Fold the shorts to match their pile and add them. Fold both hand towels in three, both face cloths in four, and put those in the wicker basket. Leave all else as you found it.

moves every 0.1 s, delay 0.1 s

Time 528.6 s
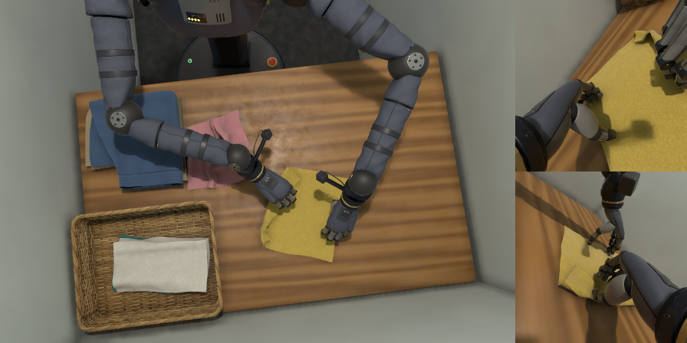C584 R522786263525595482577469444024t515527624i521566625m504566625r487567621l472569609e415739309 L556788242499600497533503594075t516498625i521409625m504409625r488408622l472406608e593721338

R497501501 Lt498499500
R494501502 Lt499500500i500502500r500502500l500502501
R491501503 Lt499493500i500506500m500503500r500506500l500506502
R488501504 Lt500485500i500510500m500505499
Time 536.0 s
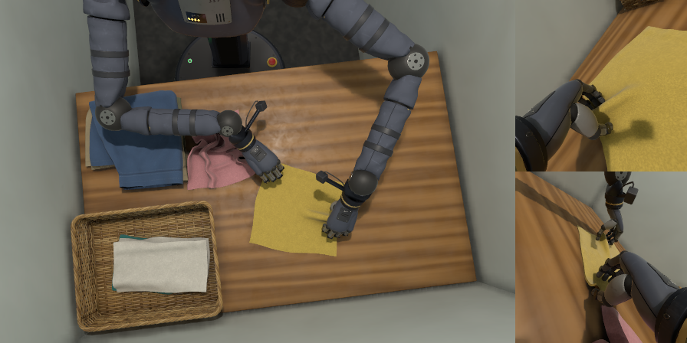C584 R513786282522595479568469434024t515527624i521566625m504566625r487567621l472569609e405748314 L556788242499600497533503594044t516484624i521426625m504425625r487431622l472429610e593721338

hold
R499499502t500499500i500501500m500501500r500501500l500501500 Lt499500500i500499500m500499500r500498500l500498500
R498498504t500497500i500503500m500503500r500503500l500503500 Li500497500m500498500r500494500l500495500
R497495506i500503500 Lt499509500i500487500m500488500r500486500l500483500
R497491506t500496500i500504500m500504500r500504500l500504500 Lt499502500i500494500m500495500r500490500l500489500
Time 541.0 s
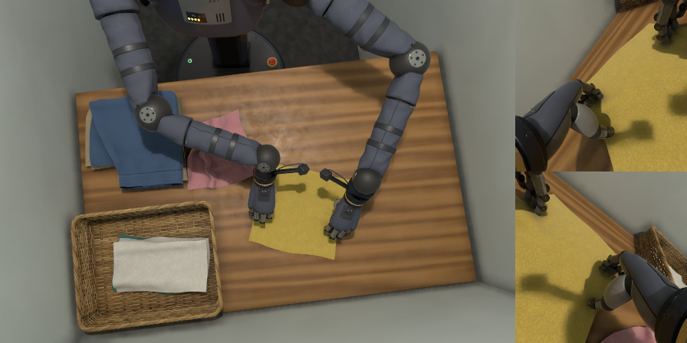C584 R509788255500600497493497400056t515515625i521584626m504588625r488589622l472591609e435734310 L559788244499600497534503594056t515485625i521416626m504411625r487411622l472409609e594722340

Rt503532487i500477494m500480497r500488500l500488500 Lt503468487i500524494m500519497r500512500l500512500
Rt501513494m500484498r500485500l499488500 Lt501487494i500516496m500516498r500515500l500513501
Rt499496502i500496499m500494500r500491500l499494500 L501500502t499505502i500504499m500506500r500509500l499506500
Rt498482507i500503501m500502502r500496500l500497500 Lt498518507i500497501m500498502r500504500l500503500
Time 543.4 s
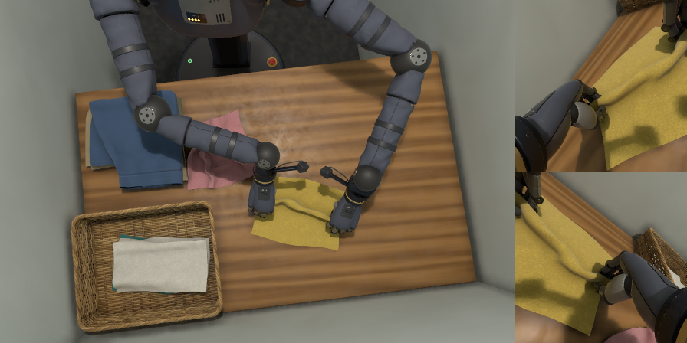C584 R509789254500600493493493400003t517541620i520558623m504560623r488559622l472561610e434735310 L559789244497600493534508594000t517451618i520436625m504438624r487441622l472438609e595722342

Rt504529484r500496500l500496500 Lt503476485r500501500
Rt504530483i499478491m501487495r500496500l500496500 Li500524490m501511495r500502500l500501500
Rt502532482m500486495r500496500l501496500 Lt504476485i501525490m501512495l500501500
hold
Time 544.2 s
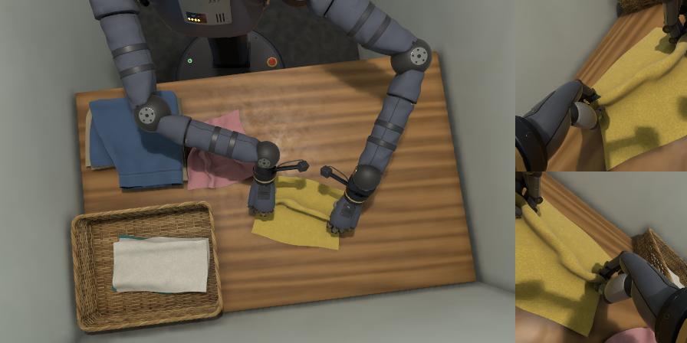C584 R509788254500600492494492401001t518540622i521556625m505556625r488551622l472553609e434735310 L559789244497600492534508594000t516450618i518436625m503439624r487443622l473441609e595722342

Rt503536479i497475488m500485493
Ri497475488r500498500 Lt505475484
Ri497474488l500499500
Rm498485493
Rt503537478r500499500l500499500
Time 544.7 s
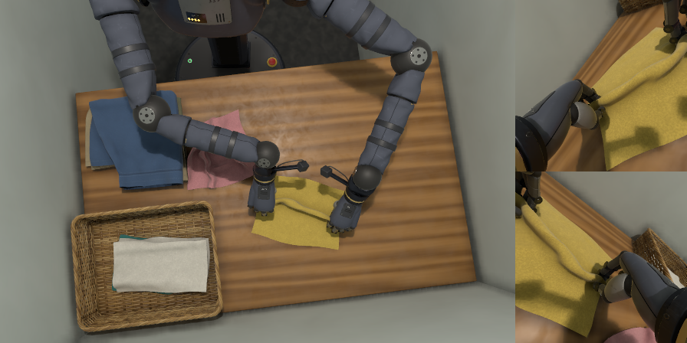C584 R509788254500600492493492401001t519540622i521556626m507556625r488549622l472551609e434735310 L559789244497600492534508594000t516450618i518436625m503439624r487443622l473441609e596722342

Rt503538478i498473487m499485493r500499500l500499500 Ll500501500
Rm502485493
hold
Rt503539477i498472486
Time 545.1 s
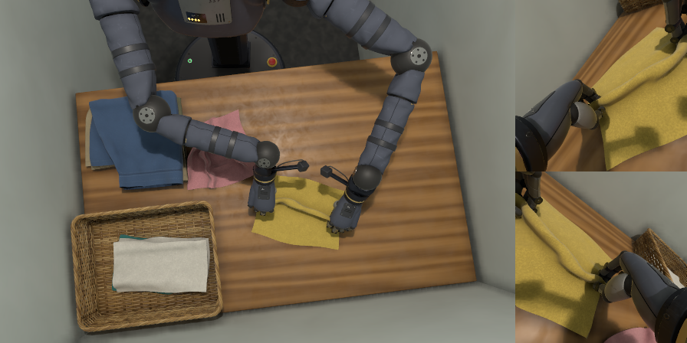C584 R509788254500600492494492401000t518540623i521556626m505554626r488548622l472550609e434735310 L559789244497600492534508594000t516450618i518436625m503439624r487443622l473442609e596722342

hold
R500498499500500501500 L501496500
R500492499499499501500m499485492 L501490501499499501500
R500484499498498500500 L501482501497498501500i502526489
R500476499496497500500i497471486 L501476502496497501500
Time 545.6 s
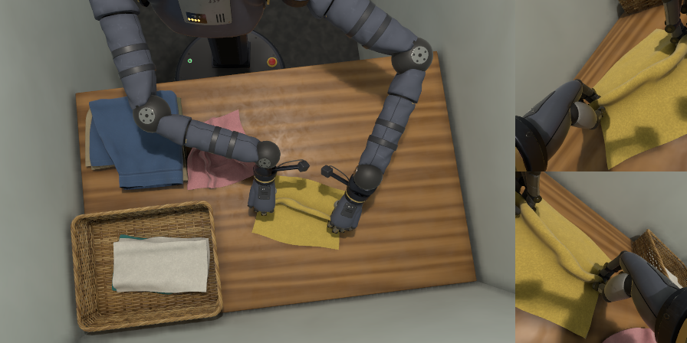C584 R509787254499600491494491401000t519540623i521556626m506554626r488547622l472549609e434734310 L559787244497600492533509594000t516450618i518436625m503439624r487443622l473442609e596721343

R500473498496497500500e495485494 L501473503496497501500
R501473496496497500500t503540476 L502473503496497502500m502512495
R502475494495496500500m499484492 L503475502495496502500
R502477493493495500500 L503477501494495502500
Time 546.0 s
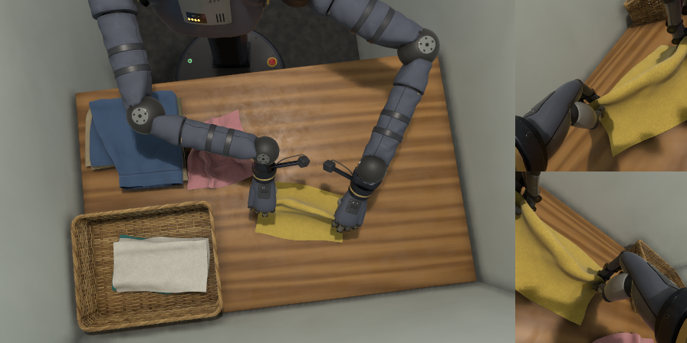C584 R509776253500599485499485401000t519539623i521555627m506553626r488547622l472549609e431729308 L560776245496599485529515594000t515450618i516436625m503439624r487443622l473442609e599718347

R503478490492494499500i497471485 L504478499492494501500e505493509
R504480486492493499500t503541475i497470485 L505480496491493501500e504495508
R505483483492493499500m501484491 L506483494492493502500e503496506
R506485481492494499500 L507486493492494502500e502500505
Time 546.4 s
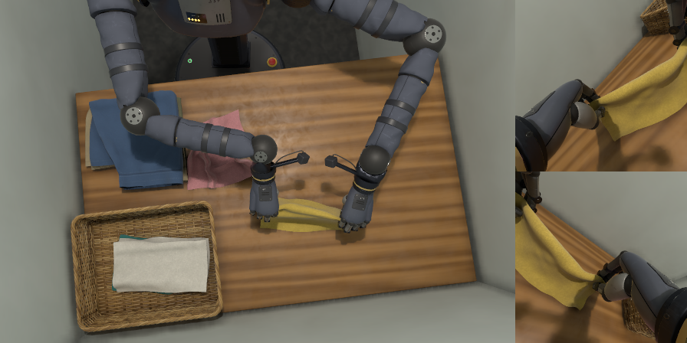C584 R510766248502597475507474404000t519540623i521555627m504553626r488547622l472549609e429725306 L562766244495596474520526594000t515449618i517436625m504439625r487444622l473442609e601716352

R507487480492494499500 L508486491492494501500e501502503
R507487479492495499500 L508488492493494501500e501502503
R505489482494496499500 L506489493494495501500
R504492487496496499500 L504492494496497501500
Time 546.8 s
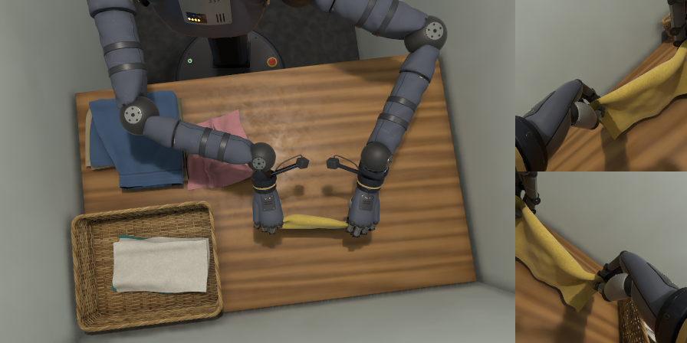C584 R513760239506593464515463408000t519540623i521556627m503551626r488547622l472549609e430722306 L565761240496593463511537592000t515449618i517436625m504439625r487444622l473442609e602716353

R503496493i497469485 L502496496498498501500
L501499499499499500500
R500500500499500500500
Rt503541475
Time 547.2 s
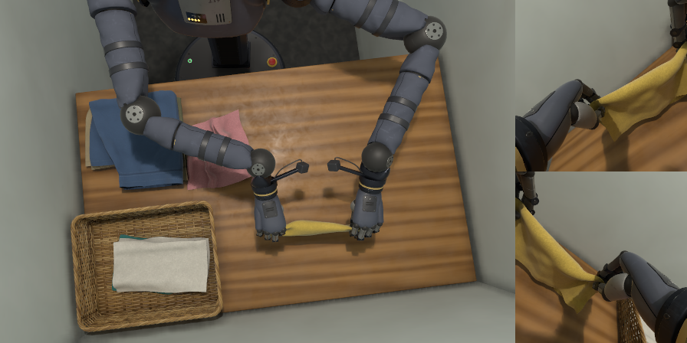C584 R515758235508592461518460410000t519540623i521555627m503551626r488547622l472549609e431721306 L566758238496591459508541591000t515449618i517435625m504439625r487444622l473442609e602716353

L500499500
hold
hold
hold
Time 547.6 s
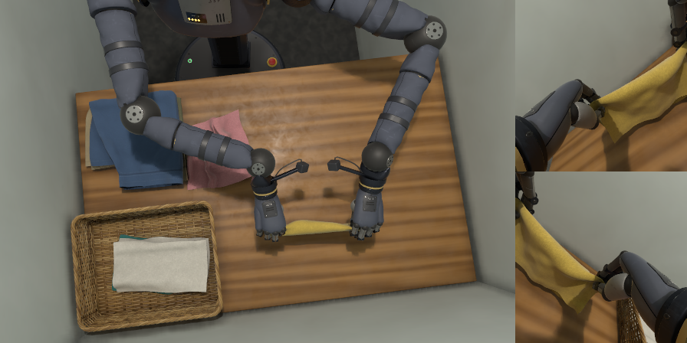C584 R515758235508591460518459410000t519540623i521555627m503551626r488547622l472549609e431721306 L566758238496591459508541591000t515449618i517435625m504439625r487444622l473442609e602716353

hold
hold
hold
hold
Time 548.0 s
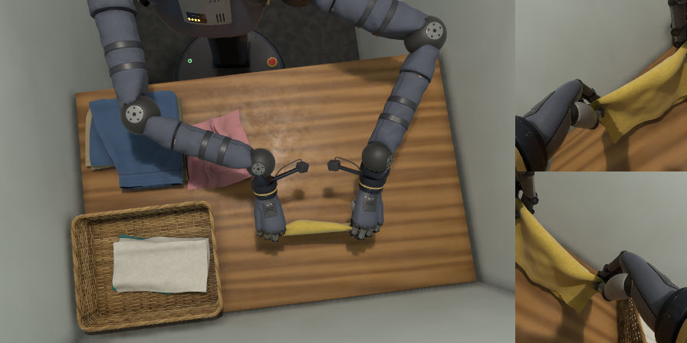C584 R515758235508591460518459410000t519540623i521555627m503551626r488547622l472549609e431721306 L566758238496591459508541591000t515449618i517435625m504439625r487444622l473442609e602716353

hold
hold
hold
hold
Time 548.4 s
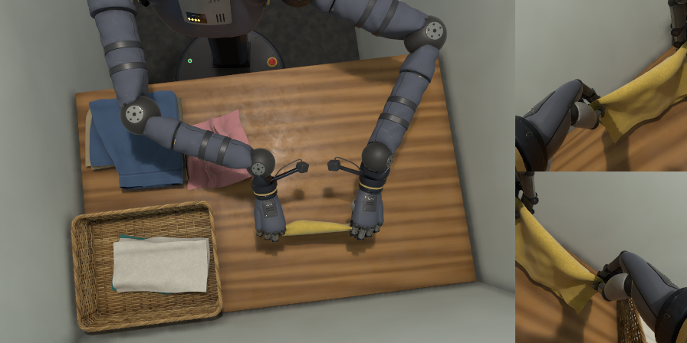C584 R515758235508591460518459410000t519540623i521555627m503551626r488547622l472549609e431721306 L566758238496591459508541591000t515449618i517435625m504439625r487444622l473442609e602716353

hold
hold
hold
hold
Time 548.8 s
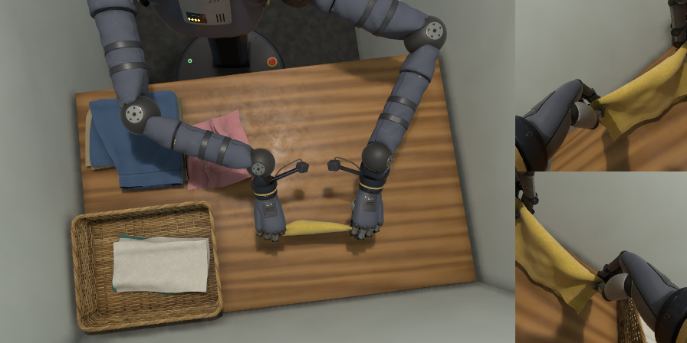C584 R515758235508591460518459410000t519540623i521555627m503551626r488547622l472549609e431721306 L566758238496591459508541591000t515449618i517435625m504439625r487444622l473442609e602716353

hold
hold
hold
hold
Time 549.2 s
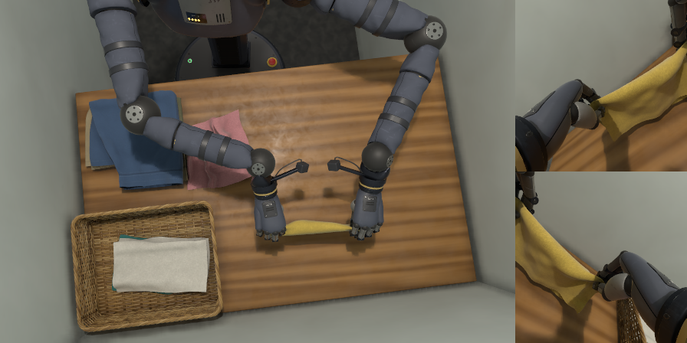C584 R515758235508591460518459410000t519540623i521555627m503551626r488547622l472549609e431721306 L566758238496591459508541591000t515449618i517435625m504439625r487444622l473442609e602716353

hold
hold
hold
hold
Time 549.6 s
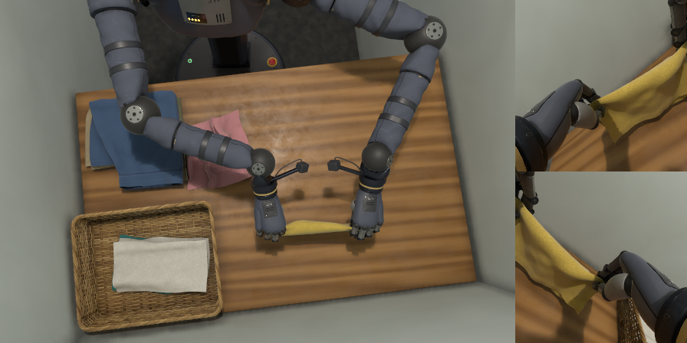C584 R515758235508591460518459410000t519540623i521555627m503551626r488547622l472549609e431721306 L566758238496591459508541591000t515449618i517435625m504439625r487444622l473442609e602716353

hold
hold
hold
hold
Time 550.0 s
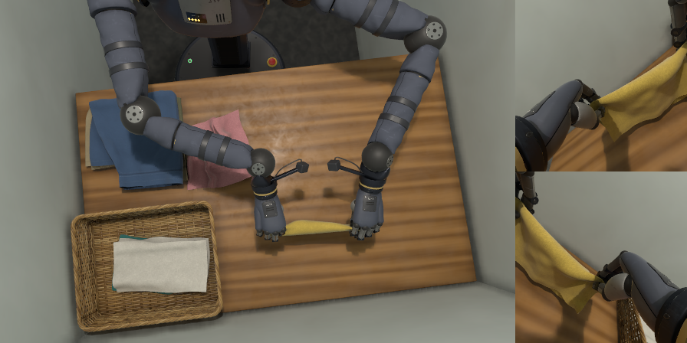C584 R515758235508591460518459410000t519540623i521555627m503551626r488547622l472549609e431721306 L566758238496591459508541591000t515449618i517435625m504439625r487444622l473442609e602716353

hold
R500504501498500499500 L500504502498499500500
R500509503496499499500 L501509504496499500500
R501515506494499499500 L502515508494499500500
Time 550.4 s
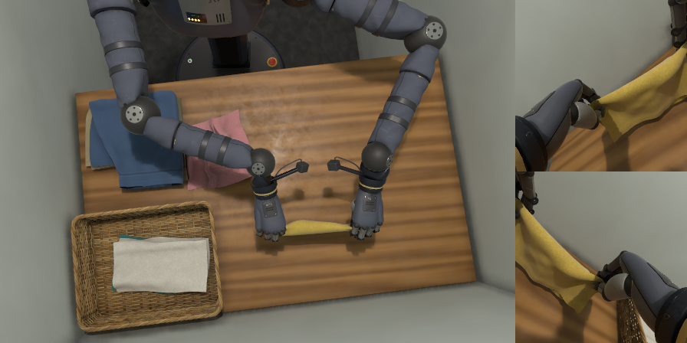C584 R515759235508591459518458411000t519540623i521555627m503551626r488547622l472549609e430722306 L566759238497591458507542591000t515449618i517435625m504439625r487444622l473442609e602717353

R501518508492498498500 L501518511492498501500
R501519510492498498500 L500520514491498501500t505476485
R500518511493498498500 L500519515492498501500
R500517513494499499500e494522506 L499517516494499500500
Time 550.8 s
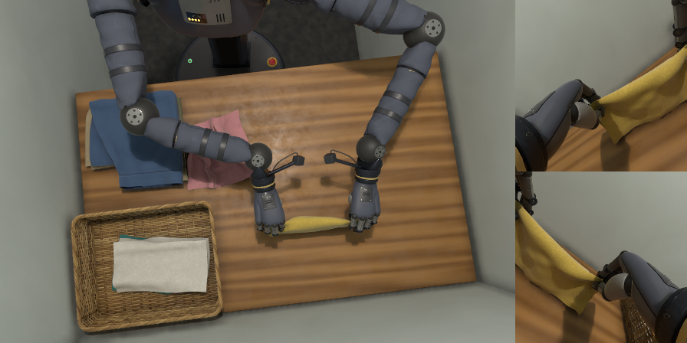C584 R515766238511586450519449416000t520540623i521556627m503551626r488547622l472549609e428728307 L567766242497586449505551586000t515449618i517435625m504439625r487444622l473442609e603721359

R499516515495499499500 L499515516495499500500
R498515516496499499500 L499514517496499500500
R497514516496499499500e493518506 L498514518496499500500
R497513518497499499500e493523509 L497513518496499500500
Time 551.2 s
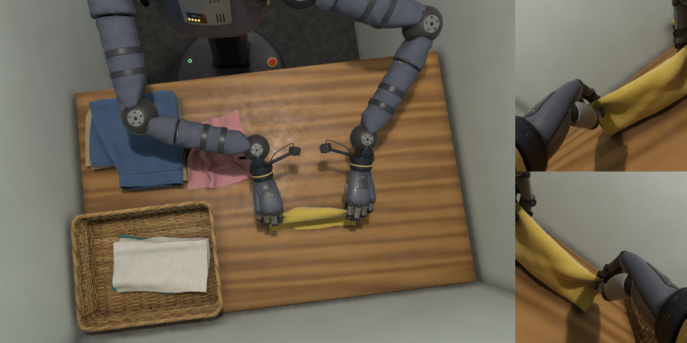C584 R515773244514582444519442421000t520540623i521556627m503551626r488547622l472549609e425737309 L566773249498582442503558582000t515449618i517435625m504438625r487444622l473442609e604725365

R497513518497500499500e494522509 L497513518496499500500
R498513518496500499500e495522510 L498513519496500500500
R498513518496500499500e495523512 L498513519497500500500
R498512519496500499500e496520511 L498512519497500500500
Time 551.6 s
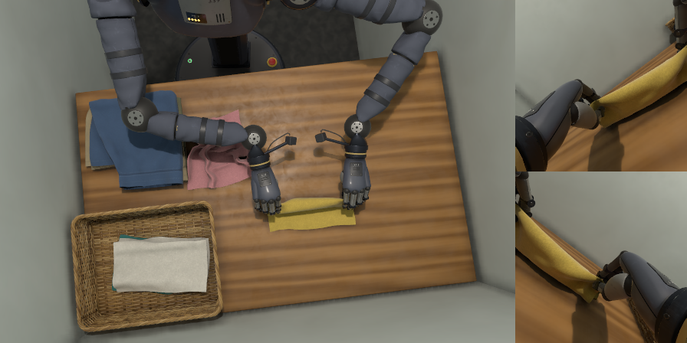C584 R514778251515578440519438424000t520541623i521556627m503551626r488547622l472549609e422746313 L565779257498578438503562578000t515449618i517435625m504438625r487444622l473442609e605726370

R498512519497500499500 L498512518496500500500
R498510515497500499500 L498510515
R498506511e498512508 L498506511498500500500
R499503506499500500500 L499503506
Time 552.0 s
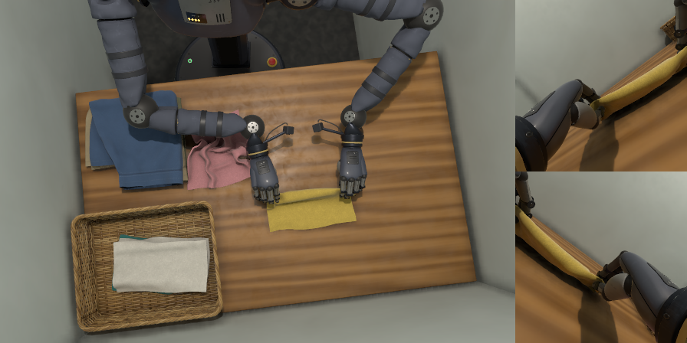C584 R514783259517575436518434427000t520541623i521556627m503551626r488547622l472549609e421753317 L565783264498575434503566575000t515449618i517435625m504438625r487444622l473442609e606726373

hold
R500500500
hold
hold
R500500501t502540476m502486492 L500500501
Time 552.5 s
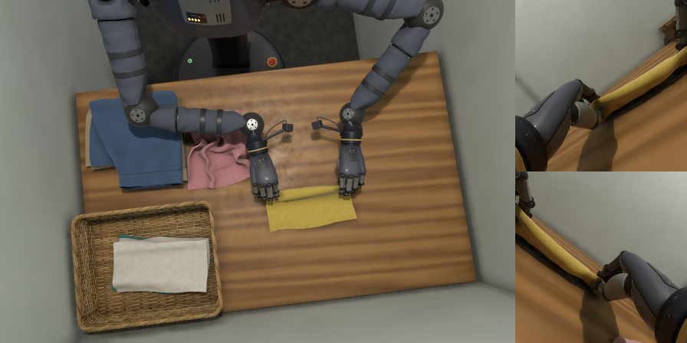C584 R513784260517575435518433428000t520541623i521556627m503551626r488547622l472549609e420755318 L564784266498574433503567574000t515449618i517435625m504438625r487444622l473442609e606725374

R499500502t500532484i498475489m501490494r499502500l500502500 L500500502t503486492i503522492m501509496r500498500l500498500
R499500503t497508496i499494496m501504498r500507499l499510501 L500499503t501507503i503510497m500501499r500493500l500493500
R499500503t496499501i500498498m501505500r500508500l500508500 L499499503t500520506i503502499m500498500r500492500l500493500
R500499504t496488501i501510499m501514500r500514500l500513500 L499500503t499528507i503495500m500492500r500490500l499489500
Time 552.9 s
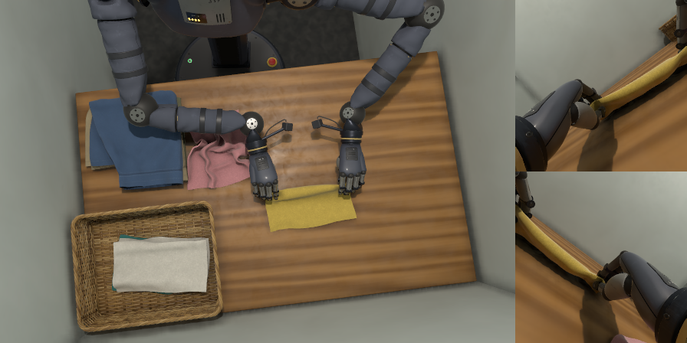C584 R513784261517575435518433428000t519541623i521558627m503553625r487551621l472555610e420755319 L565784267498574433503567574000t517451619i519436626m504438625r487440622l473438609e606725374

R500499503t495491502i500501498m501507500r500506500l501504500 L499500503i502497500m500496500r500496500l500496500
R500500503t496484500i500510498m501514499r500511500l500509500 L500500503t499517501i502491500m500492500r500492500l500491500
R499500503t499496500i500501499m501503500r500503500l501503500 L500500504t500503500i500498500m500498500r500497500l501497500
R499500503t500491499i500509500m500508500r500511500l500511500 L500500504t500504499i500493500m500493500r500492500l500492500
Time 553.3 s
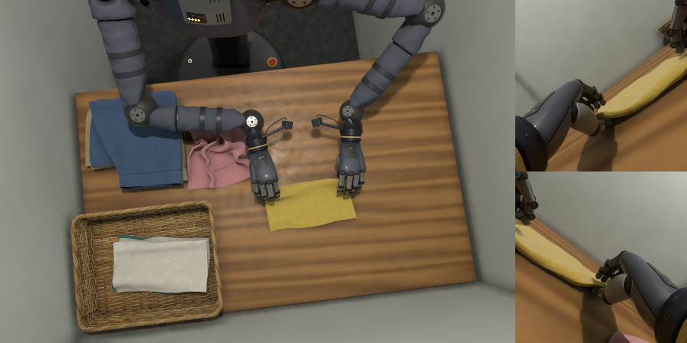C584 R513784263517575435518433428022t514528625i521564625m504565625r488563621l472564610e420756319 L564784268498574433503567574033t515479625i521431625m504431625r487431622l472429609e606724374

R499500503t501492500i500509501m500508501r500511500l501511500 L499500503
R500500503l500510500 L499500503t500502500m500496500
R500500503 L500500503
R500499506t500499500m500501500 L499499505
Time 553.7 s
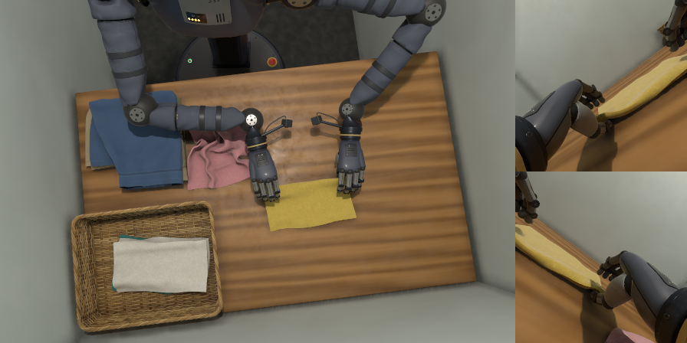C584 R513784264516575435518433428039t515520624i521574626m504574626r488574622l473576610e419756319 L564784269498574433503567574040t515481624i521426625m504426625r487425622l472423609e606723375

R499499509 L498499508
R498499513501500500500 L498499513501500500500
R498499516 L498499517
R498499517501500501500e498501501 L498498518501500500500
